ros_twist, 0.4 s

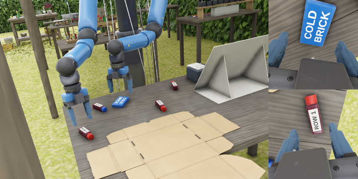R 611 -363 70, 14 7 -99, 45 -89 0, 60. L 382 -162 68, 0 0 -100, -50 -87 0, 94. Base. Camera 1499 -285 536, -91 16 -39, 21 97 -11

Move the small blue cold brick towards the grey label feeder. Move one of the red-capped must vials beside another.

right_twist: {linear: {x: 0.026, y: 0.008, z: -0.116}, angular: {x: 0.00, y: 0.00, z: 0.00}}
right_gripper: {position: 0.023}
left_twist: {linear: {x: 0.011, y: -0.011, z: -0.113}, angular: {x: -0.01, y: 0.02, z: -0.10}}
left_gripper: {position: 0.057}
cmd_vel: {linear: {x: 0.000, y: 0.000}, angular: {z: 0.000}}
